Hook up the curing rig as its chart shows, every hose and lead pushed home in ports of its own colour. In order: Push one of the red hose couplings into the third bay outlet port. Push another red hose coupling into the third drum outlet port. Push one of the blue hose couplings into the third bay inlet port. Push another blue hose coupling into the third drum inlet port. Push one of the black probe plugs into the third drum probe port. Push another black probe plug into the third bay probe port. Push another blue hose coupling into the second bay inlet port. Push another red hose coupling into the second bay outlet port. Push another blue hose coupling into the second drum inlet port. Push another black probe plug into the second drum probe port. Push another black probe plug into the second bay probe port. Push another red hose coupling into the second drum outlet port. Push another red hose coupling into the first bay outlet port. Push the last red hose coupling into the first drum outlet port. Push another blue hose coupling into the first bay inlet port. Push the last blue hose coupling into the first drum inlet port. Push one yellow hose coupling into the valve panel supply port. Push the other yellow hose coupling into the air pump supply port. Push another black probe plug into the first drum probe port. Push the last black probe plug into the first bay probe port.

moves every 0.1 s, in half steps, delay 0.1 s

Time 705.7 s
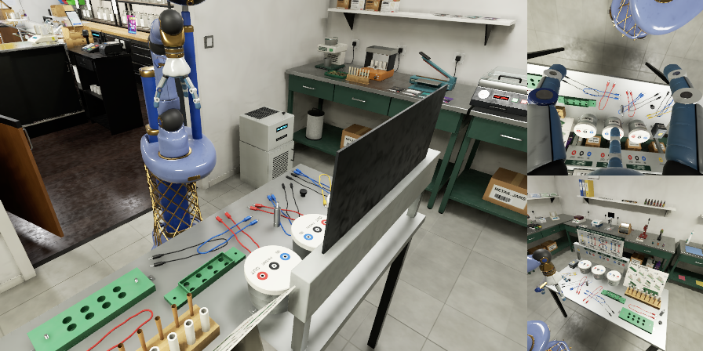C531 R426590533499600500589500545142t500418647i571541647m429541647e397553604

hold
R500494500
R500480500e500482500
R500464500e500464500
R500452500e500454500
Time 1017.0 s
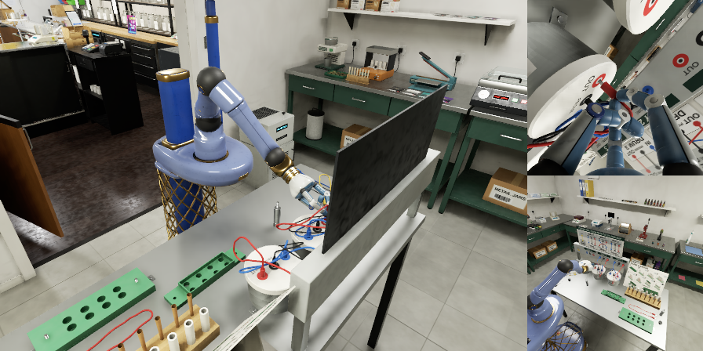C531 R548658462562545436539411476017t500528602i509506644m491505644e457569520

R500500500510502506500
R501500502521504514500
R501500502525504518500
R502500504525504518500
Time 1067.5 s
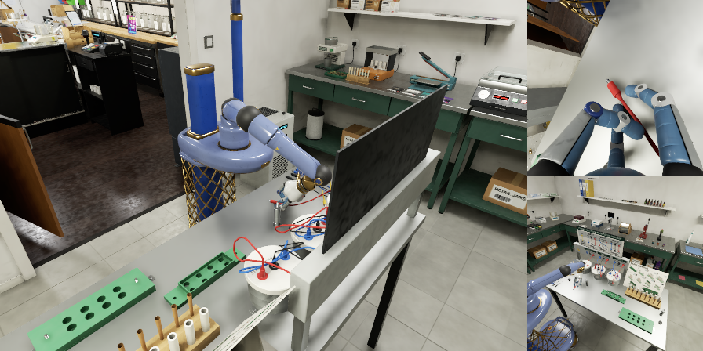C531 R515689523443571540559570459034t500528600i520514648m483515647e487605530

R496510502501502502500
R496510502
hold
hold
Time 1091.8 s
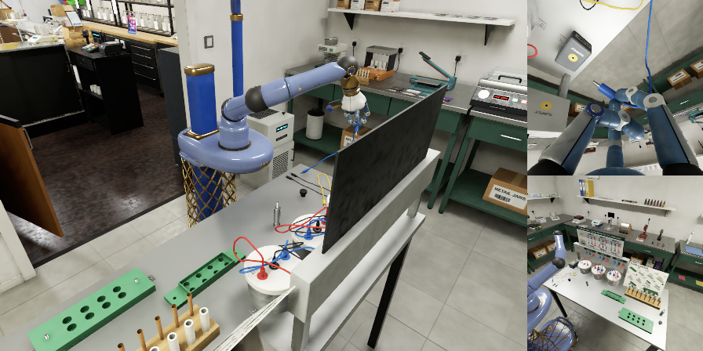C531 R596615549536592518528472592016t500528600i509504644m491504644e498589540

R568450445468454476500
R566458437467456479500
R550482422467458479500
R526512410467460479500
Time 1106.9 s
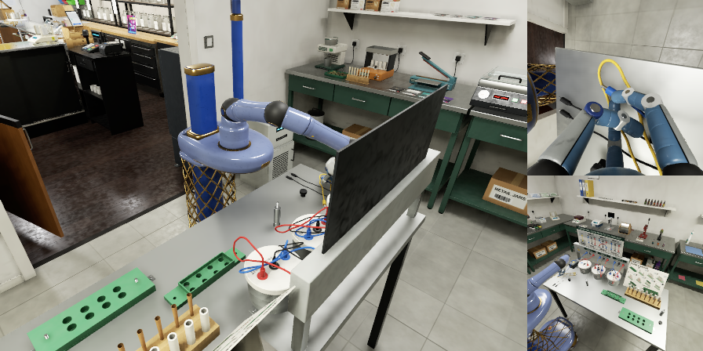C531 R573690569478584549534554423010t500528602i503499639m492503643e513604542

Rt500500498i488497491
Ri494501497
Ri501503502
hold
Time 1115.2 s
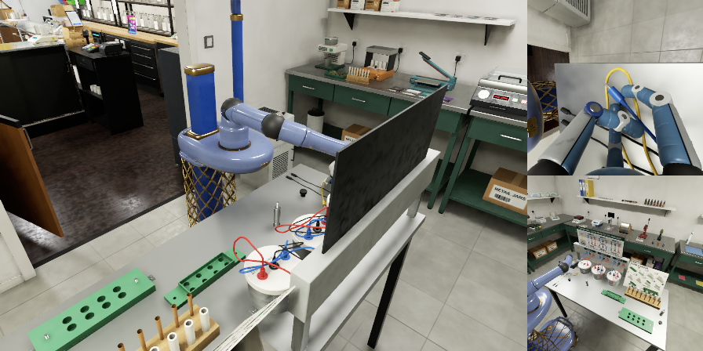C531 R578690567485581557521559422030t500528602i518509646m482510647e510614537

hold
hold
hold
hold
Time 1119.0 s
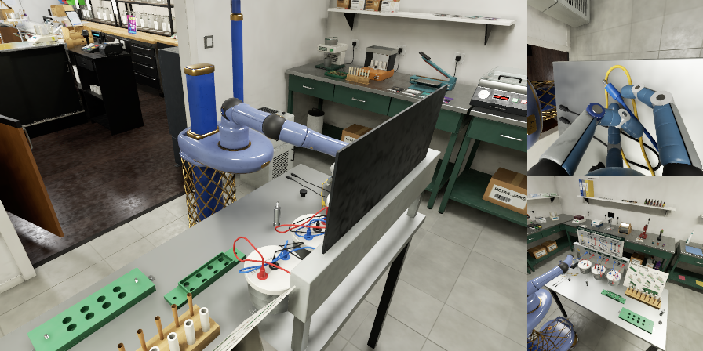C531 R579690565485581557521559422027t500528602i516508645m484507644e511615538

hold
hold
R501502497t500500501
R502504495
R502506495t500500502
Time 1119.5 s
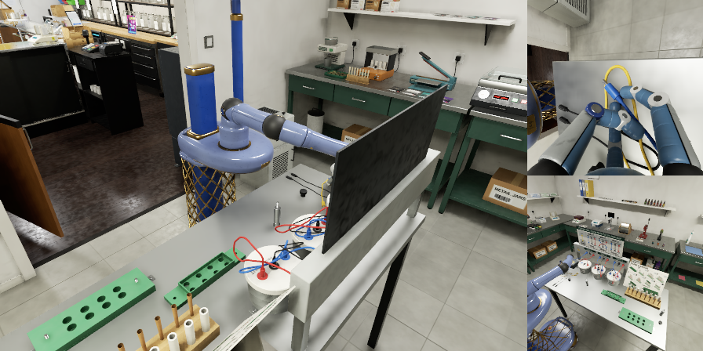C531 R579690564485581557521559422026t500528601i515507646m485508646e511616538

R502506495
hold
hold
Rm501503501
Rm501504501
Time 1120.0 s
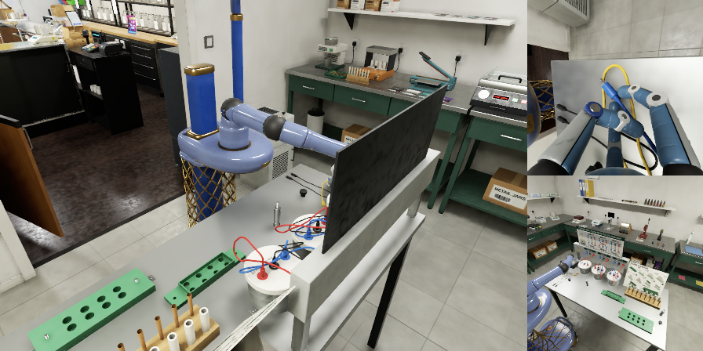C531 R579691564485581557521559422024t500528602i515505645m485507646e512616538

Rm501505502
Rm500506502
Ri490498499m500504501
Ri484494491m506499500
Ri484493491m516492491
Ri486492489
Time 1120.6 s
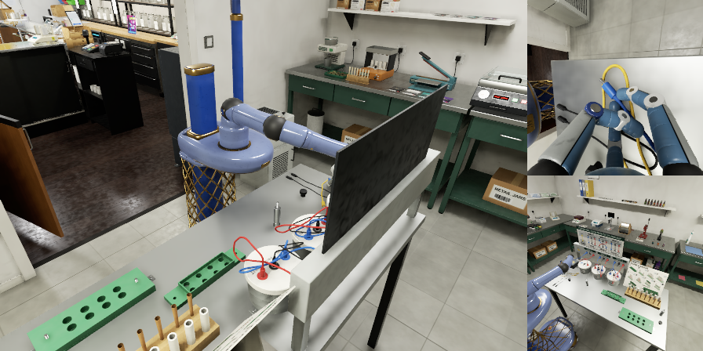C531 R579691563485581557521559422016t500528602i506502642m487506647e512616538

Ri485494489
Ri485497490
Ri486499491m513498493
Ri487500492m514498493
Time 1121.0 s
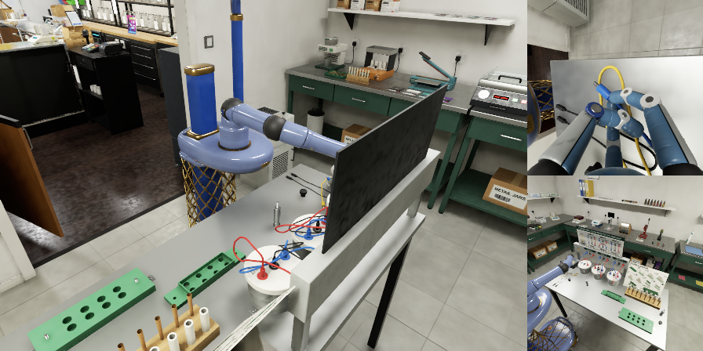C531 R579691563485581557521559422014t500528603i504497639m488502645e512616538

hold
hold
hold
hold
R500492500
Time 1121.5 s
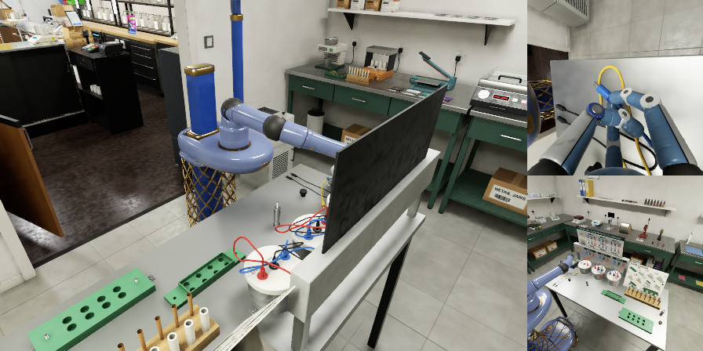C531 R579691563485581557521559422014t500528603i504498639m488502645e512616538

R504484498500502500500
R511478494500506500500
R518480491500510500500
R523486488500512500500
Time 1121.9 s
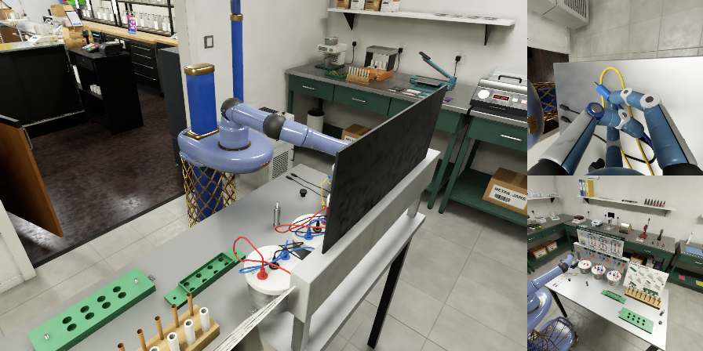C531 R581687562487581557518559421014t500528602i504498639m488502645e512615539

R528496484500516500500
R530506484502516499500
R528514485502516499500
R520516490500512500500
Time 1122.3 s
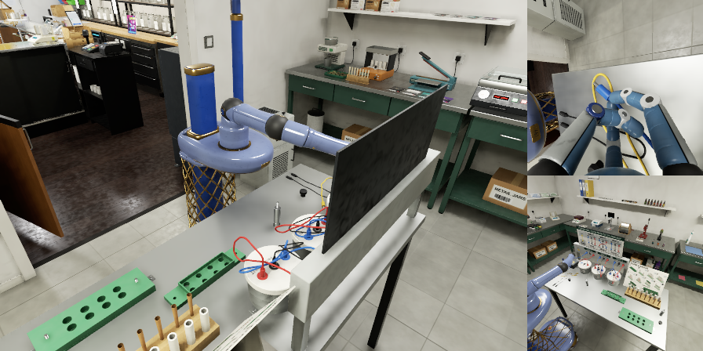C531 R588688559493581559509559420014t500528603i504498639m488502645e515617540

R512518494498508501500
R505516497
R502512499
R500504500499500498500
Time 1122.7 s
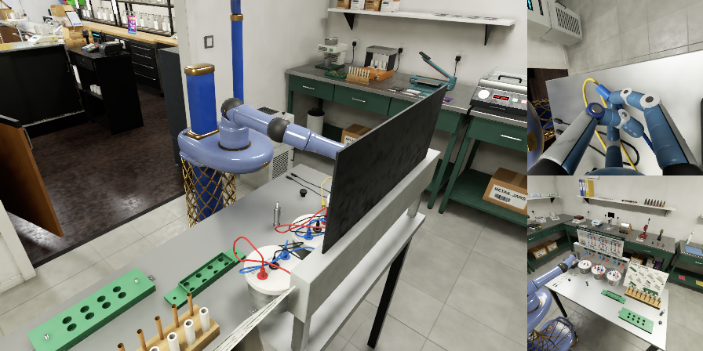C531 R589691558495581559506559419014t500528602i504498639m488502645e516619541

R500502500
hold
hold
Ri509505505m495503499
Ri511506504m493504499
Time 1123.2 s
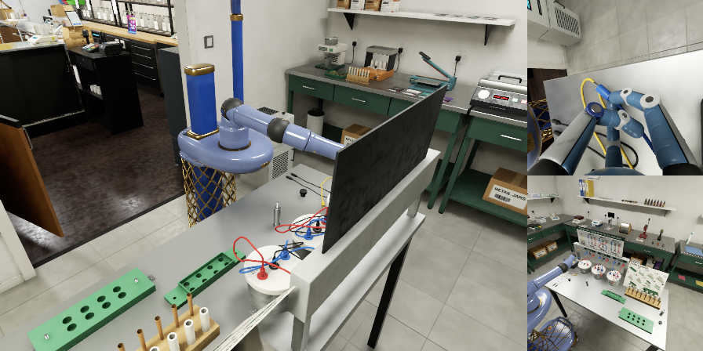C531 R589692558495581558506559419014t500528602i504498639m488502645e516620541

Rt500500498i512506505m493504499
Ri512507504m495504501
Rt500499498i507505502m497504502
Ri502502500m499503503
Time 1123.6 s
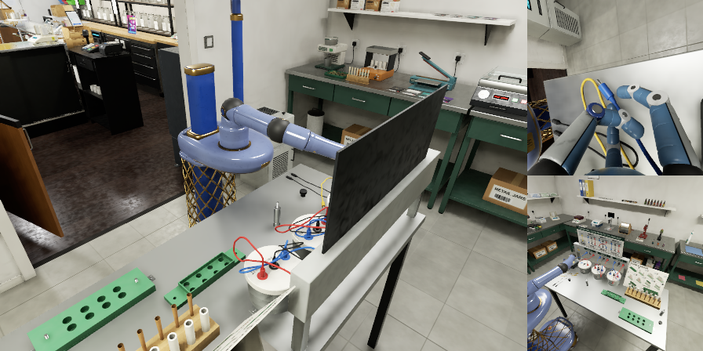C531 R589692558495581558506559419026t500528601i516504644m482506643e516620541

Ri500502501m503502503
Rt500500501i499502501m506500502
Ri499501501m506501502
Rt500501501
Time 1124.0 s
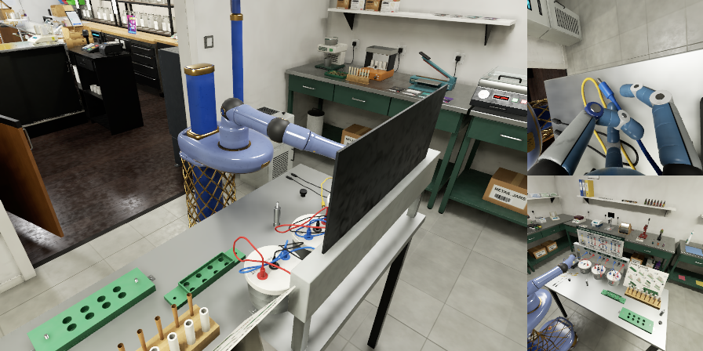C531 R589691558495581558506559419025t500527601i518506645m485505646e516619541

Rt500501502i499500500m500504501
Rm495506500
Ri499501500m494506499
Ri500501500m493505499
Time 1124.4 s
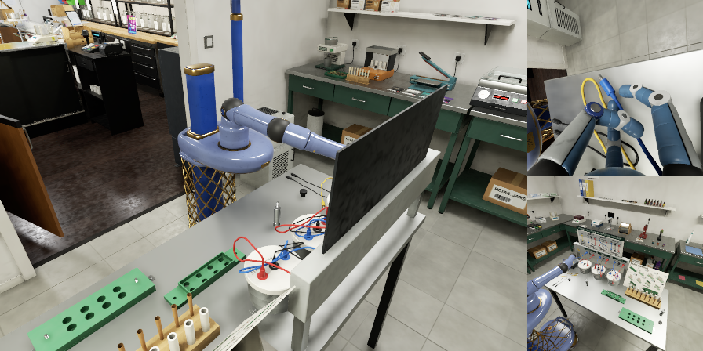C531 R589691558495581558506559419024t500528602i517505645m487504645e516619541

Rt500500499i501502500m492504499
hold
hold
R498496501
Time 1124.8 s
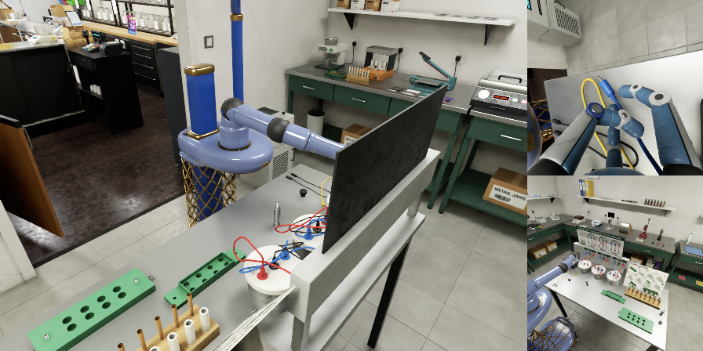C531 R589691558495581558506559419029t500529602i517506644m480508643e516620541

R497492504
R497494506t500500501i500500501m506497502
R497498508i499500502m507497502
R498502505i498501502m506499502
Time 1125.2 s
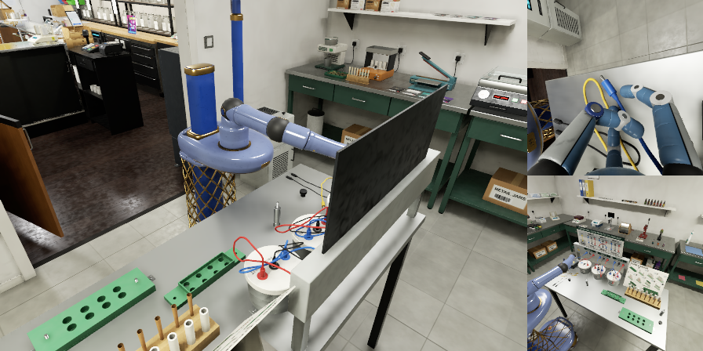C531 R589691559495581558506558419029t500529602i517507645m481508644e515618540

R498506501
Rm501501501
R500504500i499504501m500502502
Ri499506501m500504502
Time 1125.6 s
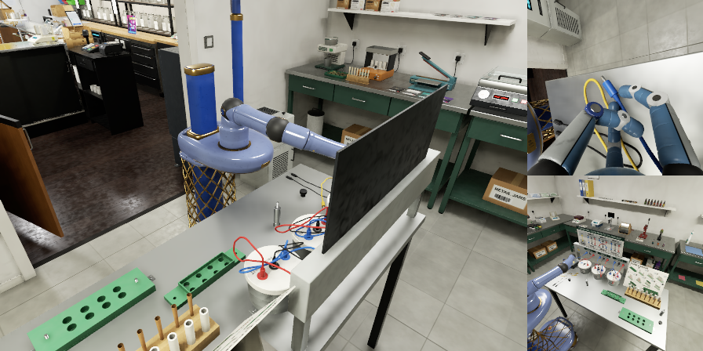C531 R588691559496581558506559419024t500528603i515506646m485506645e515619540

Ri499509502m499506503
Ri500510502m498508503
Ri501511503m497510503
Ri502511503m497511503
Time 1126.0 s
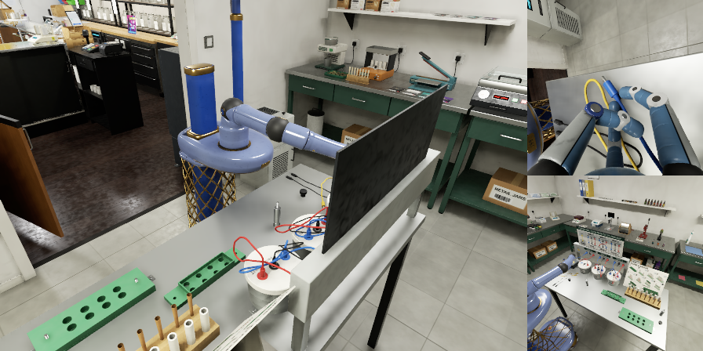C531 R589691560496581558506559419024t500529603i514508646m486507647e515619540

hold
hold
hold
Ri500498500m501499499
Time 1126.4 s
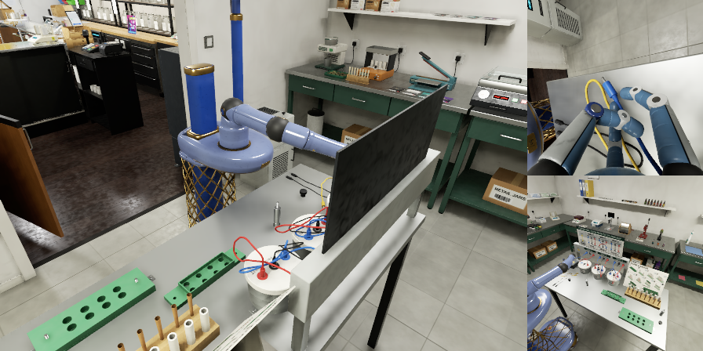C531 R589690560496581559506559419025t500529603i513510647m485508647e515618540

Ri486490491m515491491
hold
hold
Ri489496494m511497494
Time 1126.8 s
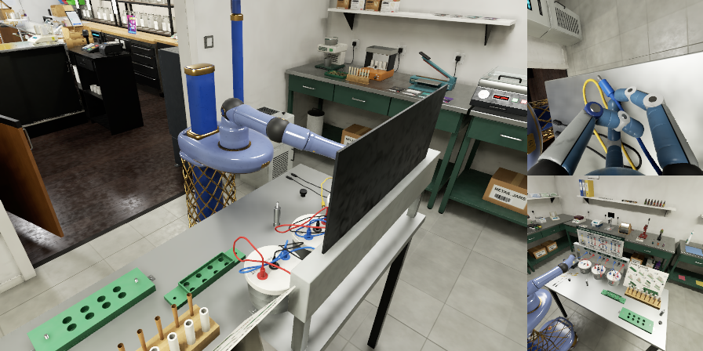C531 R589692560495581558506559419015t500529603i509502643m491502643e515619540

Ri488497494m512497494
Rt500500498i488496493m512496493
Rt500500497m513496492
Ri487496492
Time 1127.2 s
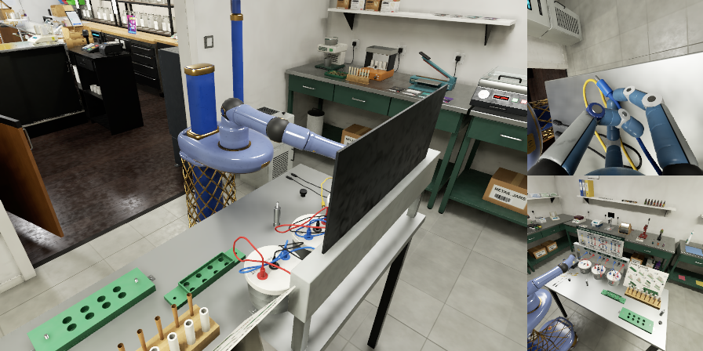C531 R589691560495581558506559419014t500528602i508500642m491500642e515619540

Rm514497492
hold
hold
R500480500
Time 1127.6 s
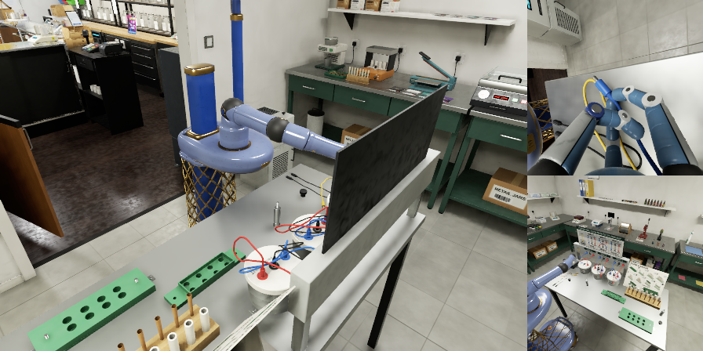C531 R589691560495581558506559419014t500528601i508499642m492499642e515619540

R499458498499500498500
R498430496497496490500
R496410493492492480500
R491400487486486469500
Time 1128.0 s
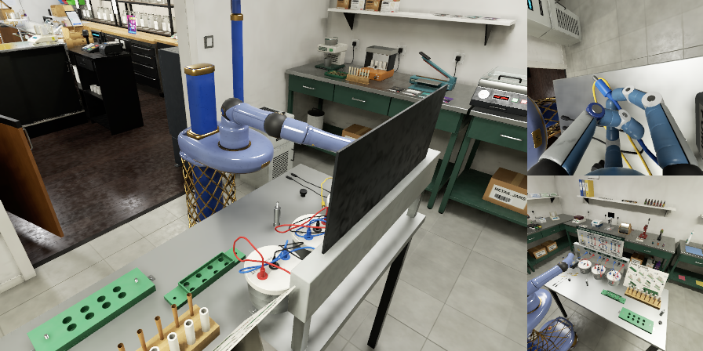C531 R589681559498582557510557418014t500528601i508499642m492499642e513614539

R488400481483484462500
R489406474478480457500
R488414468473478456500
R487422462470478455500
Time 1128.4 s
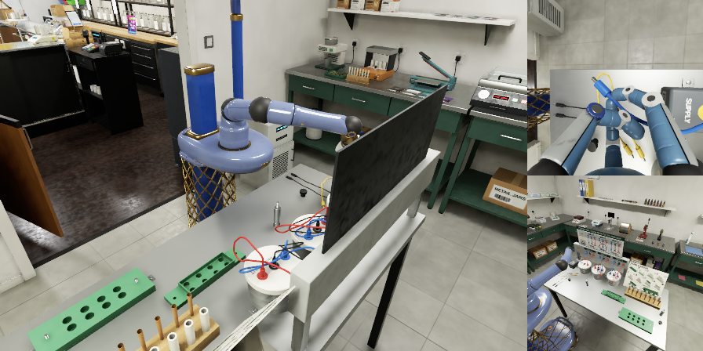C531 R587660553519589543538534414014t500528600i508499642m492499642e495595536

R486428455466476457500
R488434450462476457500
R489438447460476458500
R489442445457476461500
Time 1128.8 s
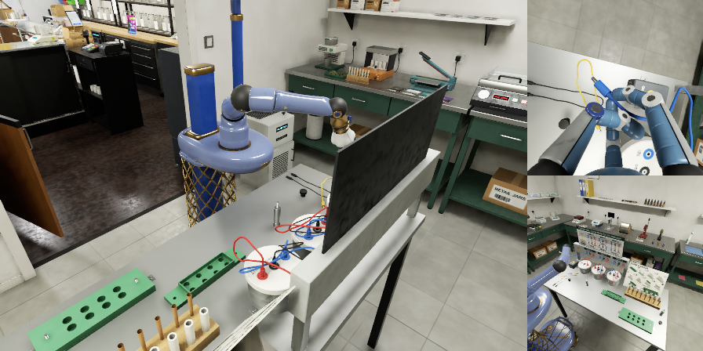C531 R585646543540588524557496418014t500528600i508498642m492499642e479586536

R492446441454476463500
R494452436451478467500e439488504
R494458431450480468500e443494503
R495466426447482471500e450496503
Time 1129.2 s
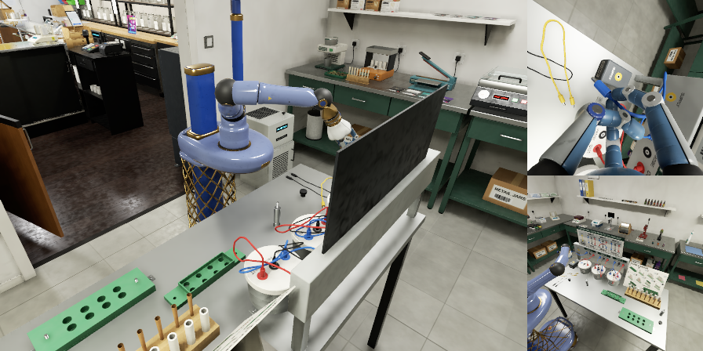C531 R584635529559581503564455437014t500528600i508498642m492499642e466583537

R498474422447484476500e459498503
R502488416448484477500e469504500
R504504412450486481500e479508498
R506532416452490485500e491508496
